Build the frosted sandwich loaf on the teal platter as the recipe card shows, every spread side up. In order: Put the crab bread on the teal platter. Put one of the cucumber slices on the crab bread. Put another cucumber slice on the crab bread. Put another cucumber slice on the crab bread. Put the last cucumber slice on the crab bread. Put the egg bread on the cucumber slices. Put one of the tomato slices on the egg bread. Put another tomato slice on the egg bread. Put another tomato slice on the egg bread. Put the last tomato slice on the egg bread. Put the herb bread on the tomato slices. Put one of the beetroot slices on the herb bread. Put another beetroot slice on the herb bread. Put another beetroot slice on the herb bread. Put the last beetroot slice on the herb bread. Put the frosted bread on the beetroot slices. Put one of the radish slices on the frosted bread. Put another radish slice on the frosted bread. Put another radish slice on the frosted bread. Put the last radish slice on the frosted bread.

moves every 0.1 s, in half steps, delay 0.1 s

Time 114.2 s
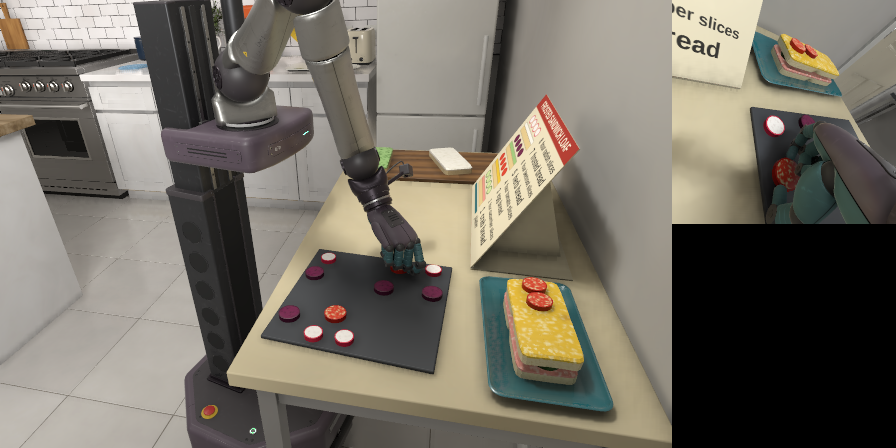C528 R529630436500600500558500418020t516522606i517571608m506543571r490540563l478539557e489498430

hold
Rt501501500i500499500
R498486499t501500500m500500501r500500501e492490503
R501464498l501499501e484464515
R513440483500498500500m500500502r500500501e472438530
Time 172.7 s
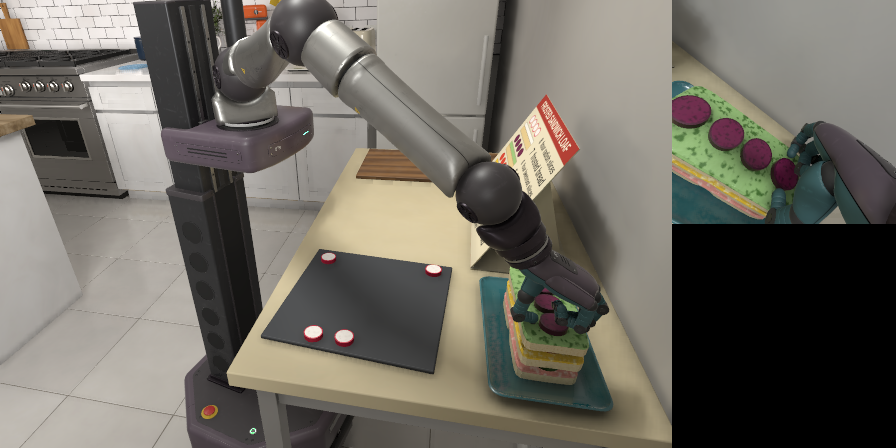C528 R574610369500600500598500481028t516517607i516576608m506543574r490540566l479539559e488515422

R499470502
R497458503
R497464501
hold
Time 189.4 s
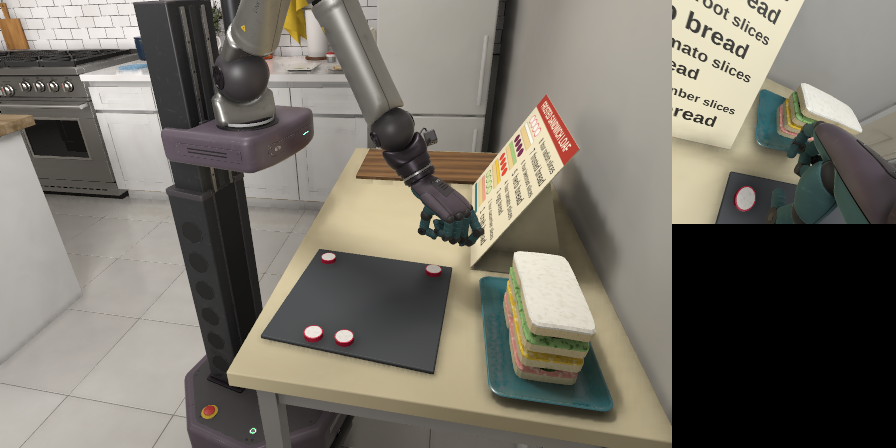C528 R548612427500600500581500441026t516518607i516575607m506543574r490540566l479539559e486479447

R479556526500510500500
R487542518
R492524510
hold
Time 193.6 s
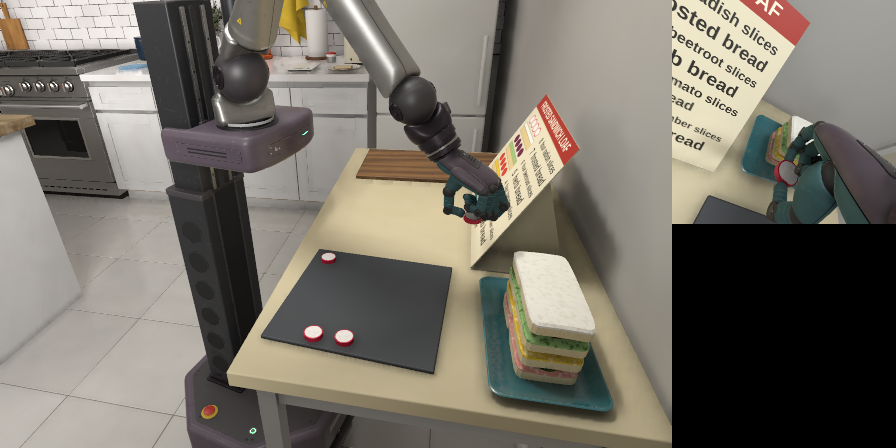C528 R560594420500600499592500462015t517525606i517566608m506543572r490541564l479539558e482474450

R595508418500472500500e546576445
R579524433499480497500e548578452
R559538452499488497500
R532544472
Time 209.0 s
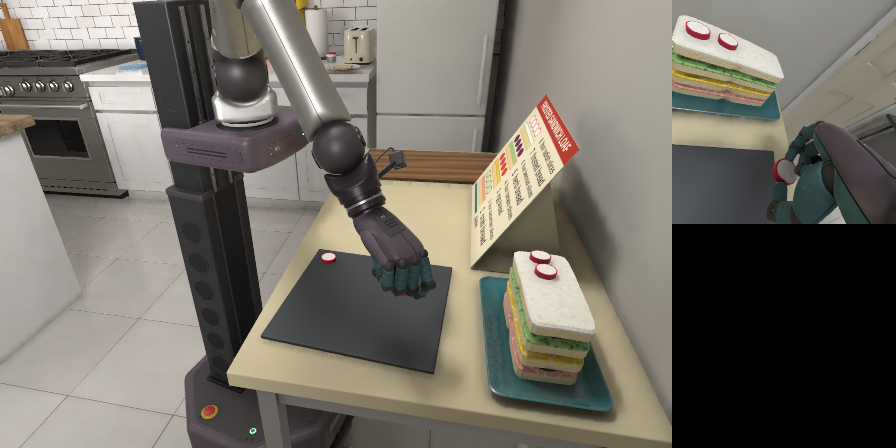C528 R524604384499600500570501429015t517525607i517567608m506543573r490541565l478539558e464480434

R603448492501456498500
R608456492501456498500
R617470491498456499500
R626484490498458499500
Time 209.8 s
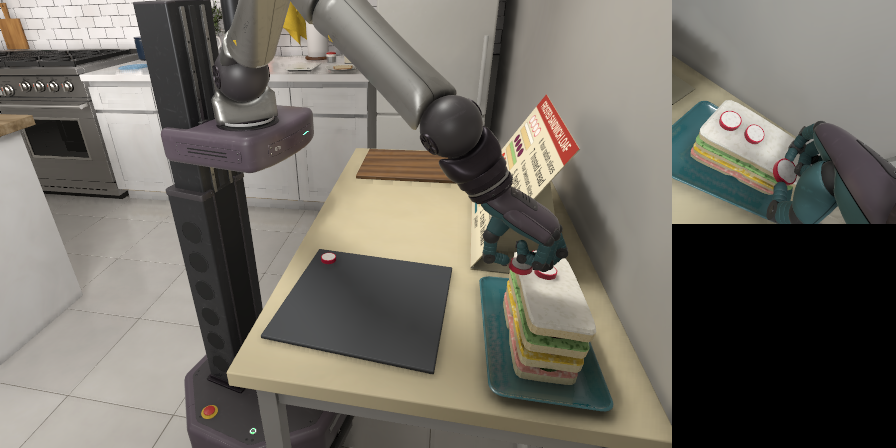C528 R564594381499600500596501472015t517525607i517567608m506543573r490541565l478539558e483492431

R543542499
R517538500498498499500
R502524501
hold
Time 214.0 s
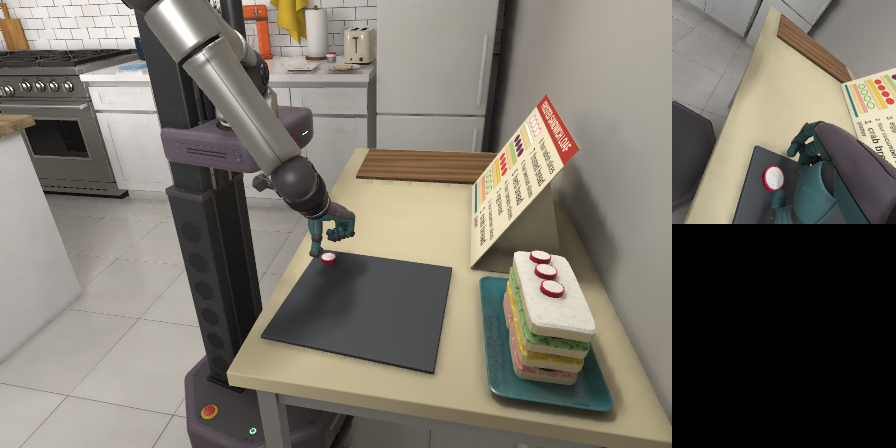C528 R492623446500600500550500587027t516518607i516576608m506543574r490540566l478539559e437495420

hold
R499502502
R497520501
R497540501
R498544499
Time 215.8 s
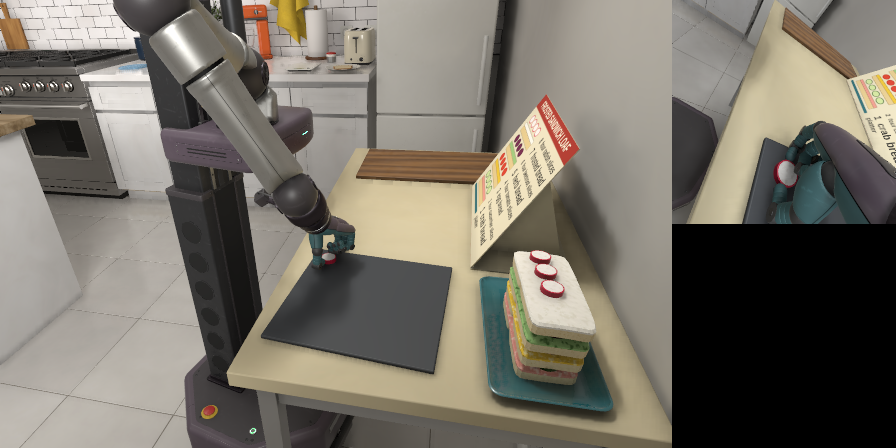C528 R491630446500600500550500587018t517523607i517569608m506543574r490540566l478539559e438502416

Ri500498500m500500497r500500497l501500497
Ri500498500m500500497r500500497
Rt500501500
hold
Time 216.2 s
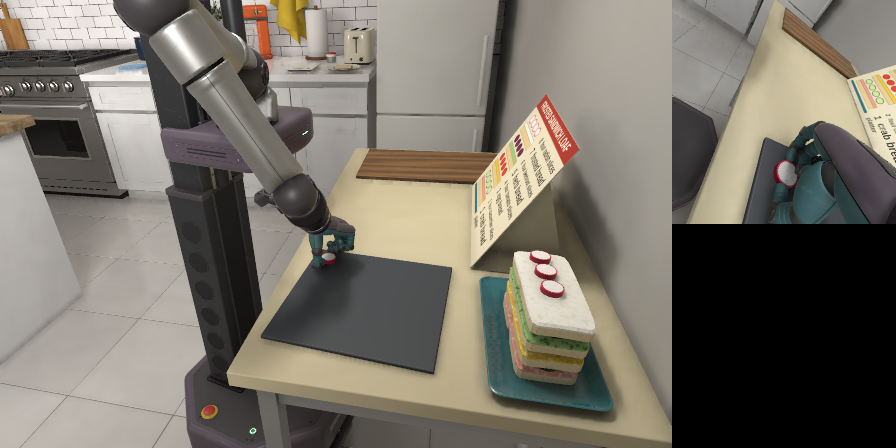C528 R491630446500600500550500587017t516524606i517567608m506543571r490540563l479539557e438502416

Ri500498499
R499496502i500498500
R503478499
R510458491i500499500m500500501r500500501
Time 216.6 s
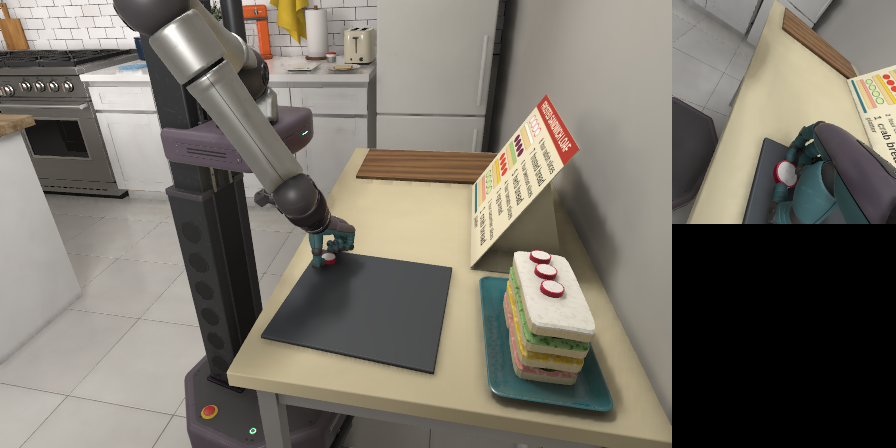C528 R491630446500600500550500587016t516524606i517567607m506543570r490540562l479539556e438502416

R533442470500508500500l500500501
R558438447500516500500m500500502
R578440429500526500500r500500501l500500501
R585446423500532500500l500500501
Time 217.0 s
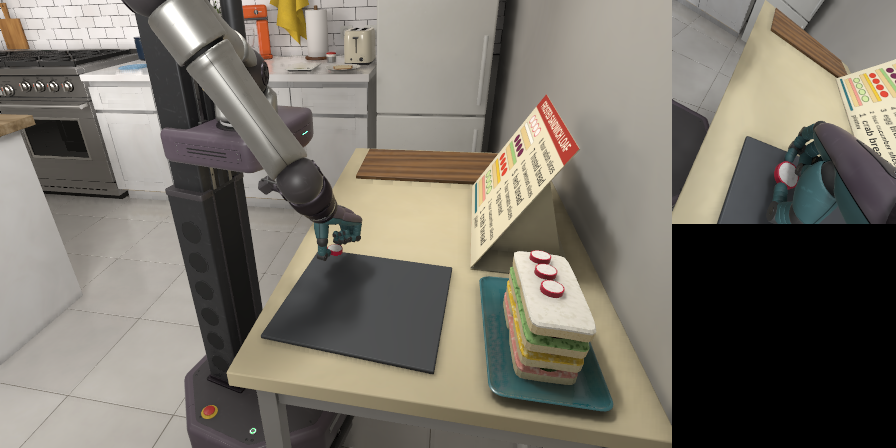C528 R495623442500600500552500585016t517524606i517567608m506543570r490540563l479539557e438495420

R588450420500536500500m500500501r500500501
R588450420500540500500l500500501
R587452422498542499500
R585454423498544499500r500500501
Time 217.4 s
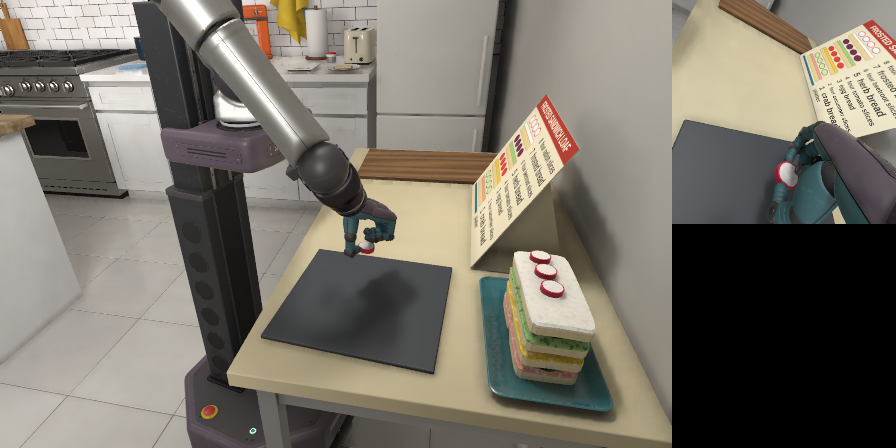C528 R510613428500600500568500573016t517524606i517567608m506543572r490540564l479539558e443492422

R581454426498544499500m500500501e541484511
R579454427500544500500e543486512
R578456429501544498500e544486513
R578456429499544497500e546490513
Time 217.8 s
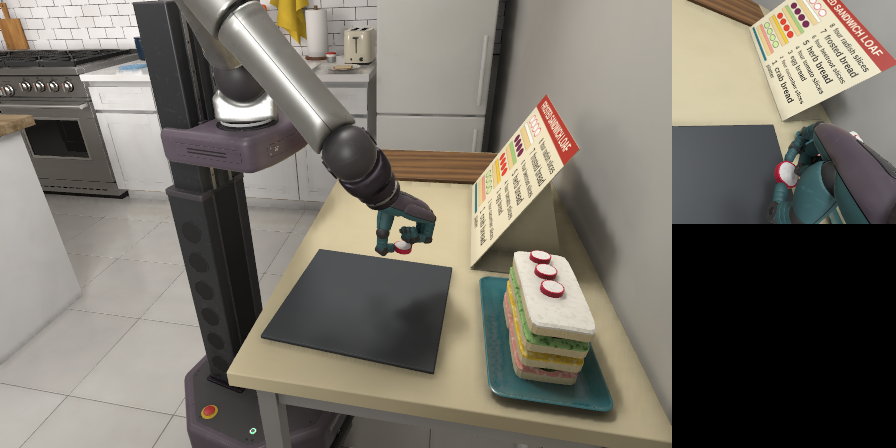C528 R528604412499600500587501549016t517524606i517567608m506543573r490540565l479539558e450489423

R579456427498544499500e551490513
R581458428498544499500e557494513
R585466423498544499500
R588476420498544499500
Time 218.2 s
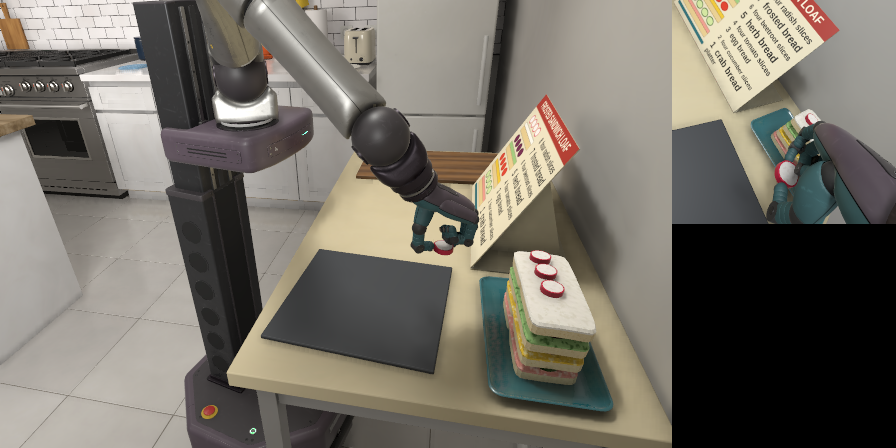C528 R542596398500600500597500523016t517524606i517567608m506543573r490540565l479539558e460488426

R591486417498542499500
R594494416498538499500
R592502415498534499500
R588512420498530499500
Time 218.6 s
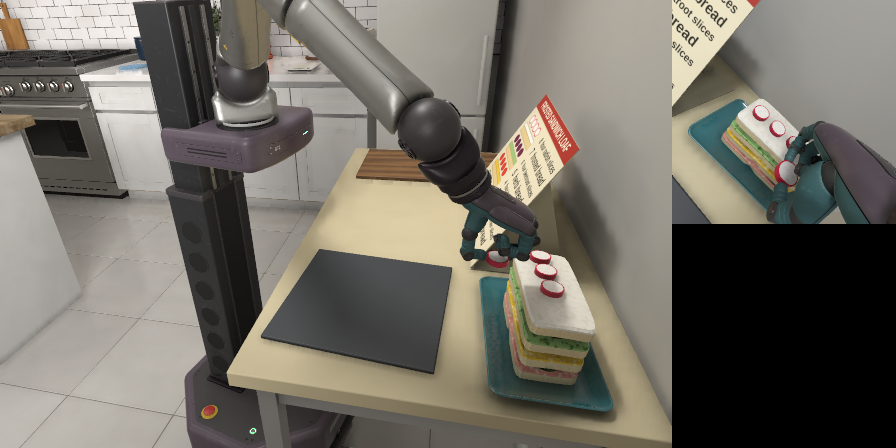C528 R559593383500600500600500497016t517524606i517567608m506543573r490540565l479539558e474492427

R572526433498522499500
R553540451498514499500
R528544472
R510540491
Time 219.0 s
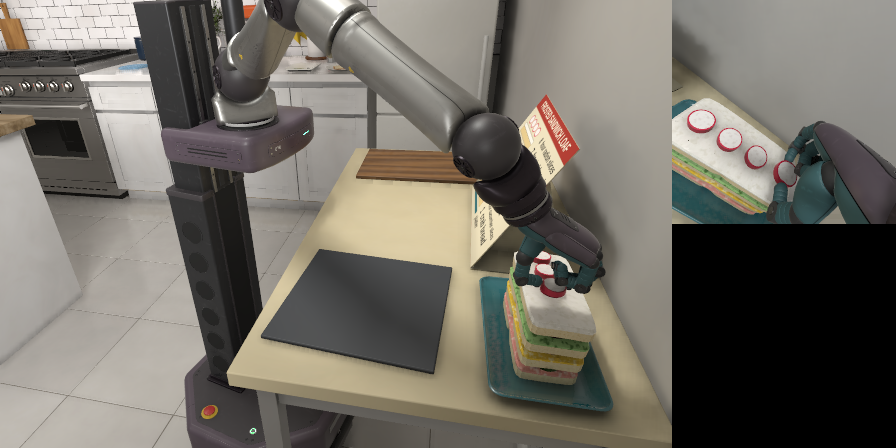C528 R573597370500600500598500482016t517524606i517567608m506543573r490540565l479539558e488505426

R500526500
hold
hold
hold
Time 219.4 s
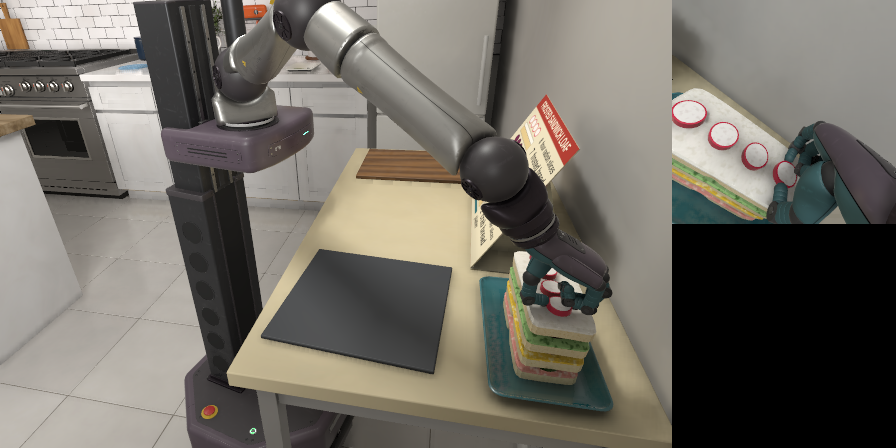C528 R575603369500600500598500481016t517524606i517567608m506543573r490540565l479539558e490510424

hold
Rt500500501i500500499
R497500501t500497501i500503500l500500501
Rt500495500i499507500m500500501r500500501
Rt500495500i499508500
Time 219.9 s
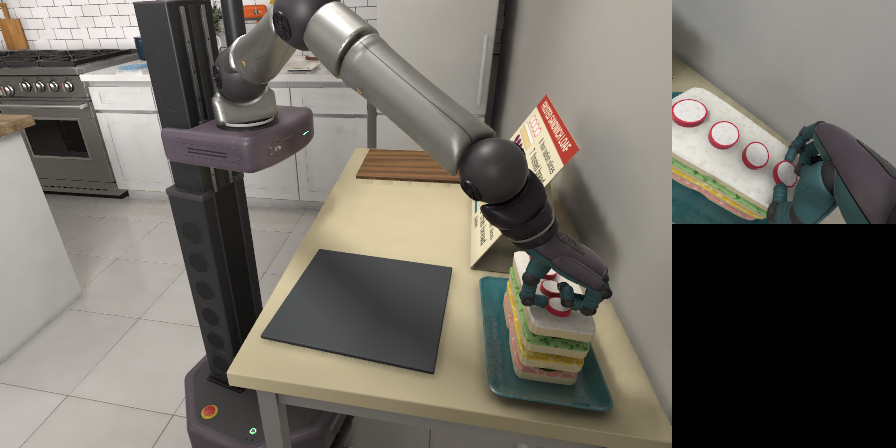C528 R574603369500600500598500481017t516524607i517568608m506543573r490540565l479539559e490510424

R499494502
R499486502
R499470502
R499458502
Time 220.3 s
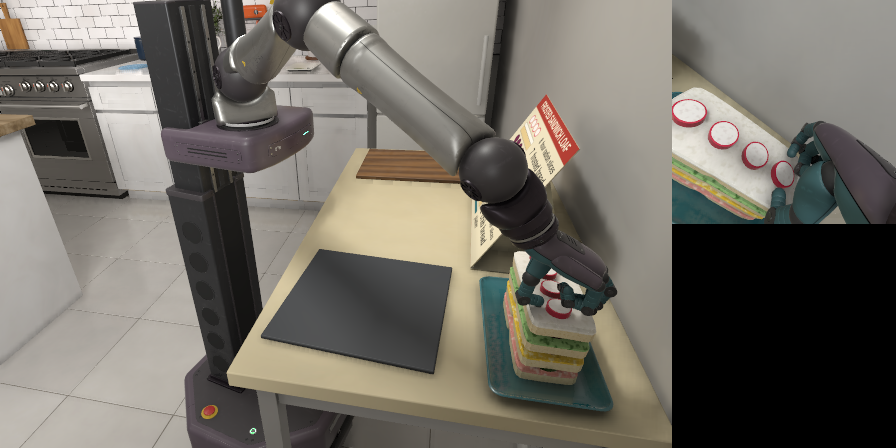C528 R574602369500600500598500481026t517519607i516576608m506543574r490540566l478539559e490509424

R499464502
hold
hold
hold
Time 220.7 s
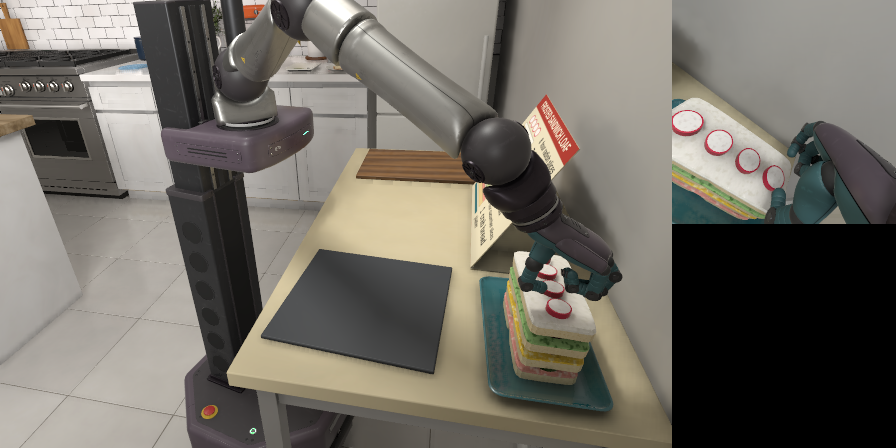C528 R575597369500600500598500481026t517519607i516576608m506543574r490540566l478539559e489506426

R497468501t499495503i499505504
R496438500t499491511i499514516
R481406495t499482516i499528515
R459398491t498476512i500523508
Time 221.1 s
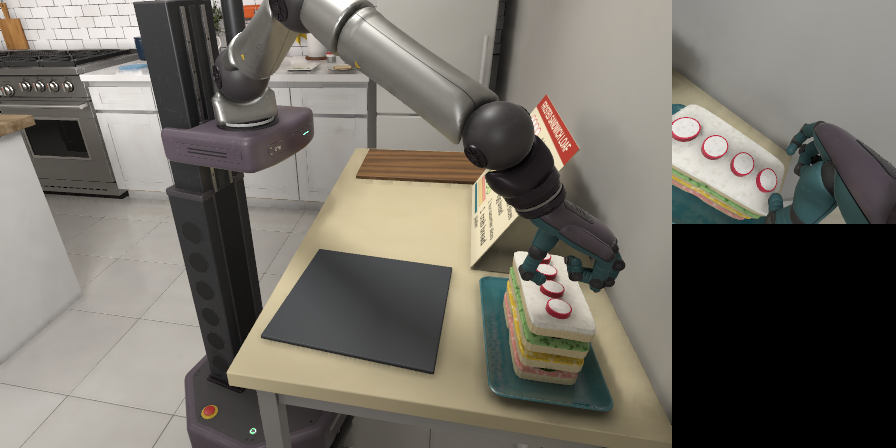C528 R574590368500600500598500481039t516512615i515588620m506543574r490540566l478539559e489504427

R427410477t500480505
R402436470t501490500
R384466463t500496499
R379484463
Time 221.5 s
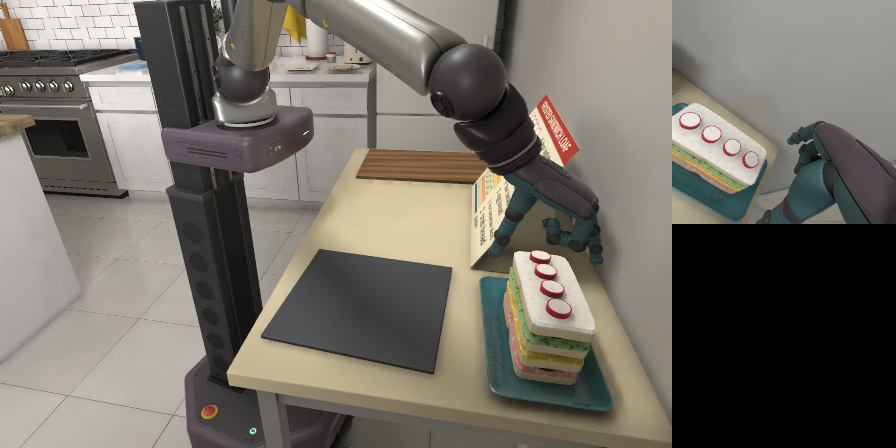C528 R561576364500600499598500481070t516490623i515606623m506543574r490540566l478539559e480493428

R383496464
R393498466
R412498473
R432498481
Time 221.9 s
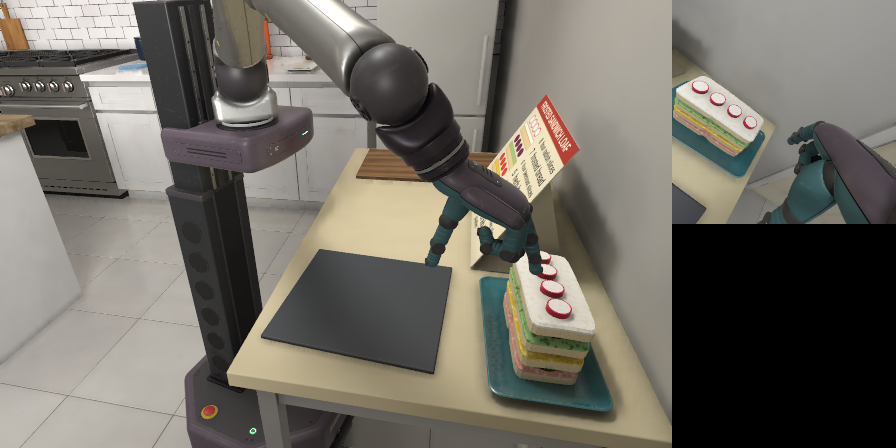C528 R543575358500600500598500481071t515488623i515606623m506543574r490540566l478539559e467489426

R460498491
hold
hold
hold
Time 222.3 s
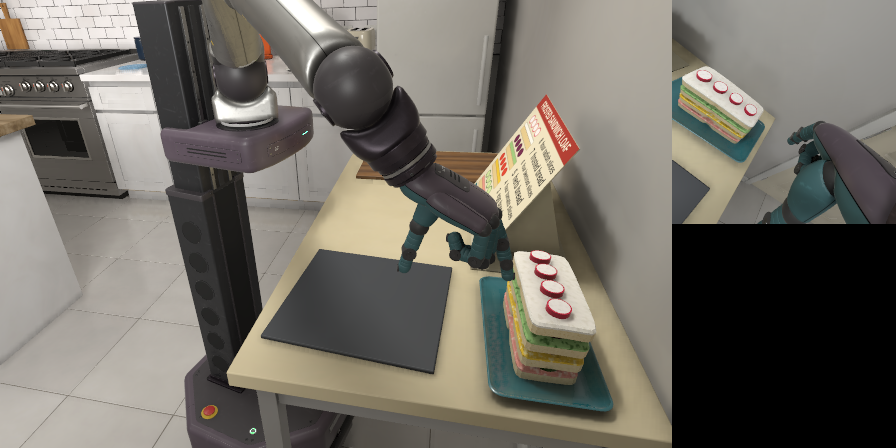C528 R534575355500600500598500481071t515488623i515606623m506543574r490540566l478539559e462488425

hold
hold
hold
hold
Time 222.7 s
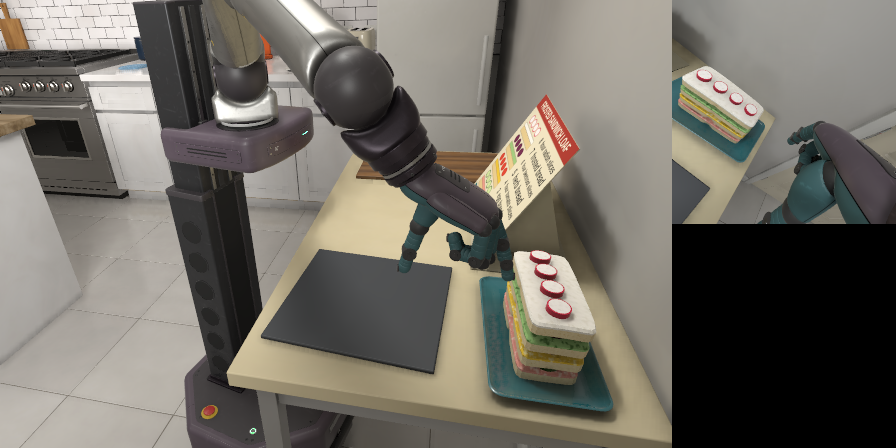C528 R534575355500600500598500481071t515488623i515606623m506543574r490540566l478539559e462488426

hold
hold
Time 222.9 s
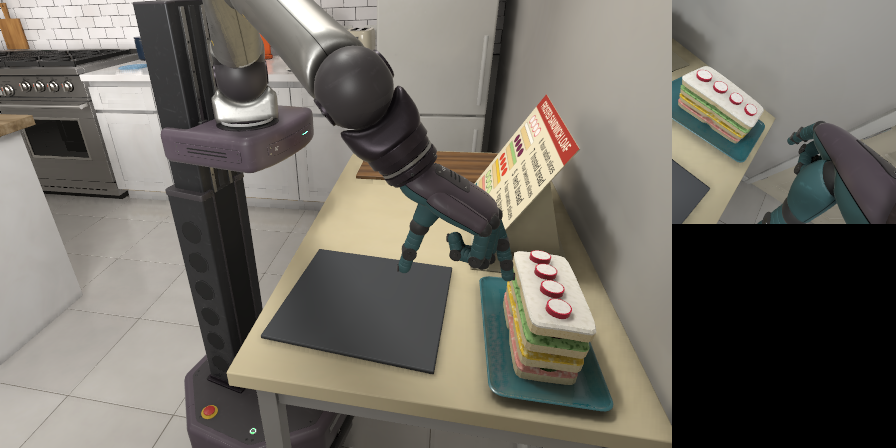C528 R534575355500600500598500481071t515488623i515606623m506543574r490540566l478539559e462488426

hold
hold
hold
hold
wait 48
done
